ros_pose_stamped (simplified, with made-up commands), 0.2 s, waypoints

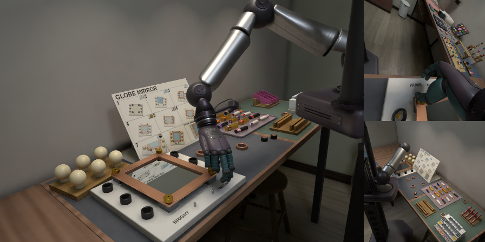R 14 492 65, 0 -1 -100, -100 -5 0, 43, tips 19 17 125, 24 75 125, 6 75 125, -10 40 66, -21 39 60. Base. Camera -599 739 436, 93 -22 -31, -24 -97 -6
pose: {position: {x: 0.0140, y: 0.4919, z: 0.0647}, orientation: {x: 0.724, y: -0.689, z: 0.002, w: 0.002}}
gripper: {position: 0.0429}
thumb: {thumb_x: 0.0187, thumb_y: 0.0168, thumb_z: 0.1247}
index: {index_x: 0.0236, index_y: 0.0747, index_z: 0.1255}
middle: {middle_x: 0.0063, middle_y: 0.0747, middle_z: 0.1252}
ring: {ring_x: -0.0098, ring_y: 0.0402, ring_z: 0.0660}
little: {little_x: -0.0214, little_y: 0.0393, little_z: 0.0597}
base: {forward: 0.0000, left: 0.0000, turn_left: 0.000}

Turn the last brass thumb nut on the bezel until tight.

pose: {position: {x: 0.0066, y: 0.5157, z: 0.0645}, orientation: {x: 0.725, y: -0.688, z: 0.001, w: 0.001}}
gripper: {position: 0.0376}
thumb: {thumb_x: 0.0149, thumb_y: 0.0215, thumb_z: 0.1239}
index: {index_x: 0.0241, index_y: 0.0744, index_z: 0.1252}
middle: {middle_x: 0.0062, middle_y: 0.0753, middle_z: 0.1249}
ring: {ring_x: -0.0099, ring_y: 0.0403, ring_z: 0.0657}
little: {little_x: -0.0211, little_y: 0.0393, little_z: 0.0598}
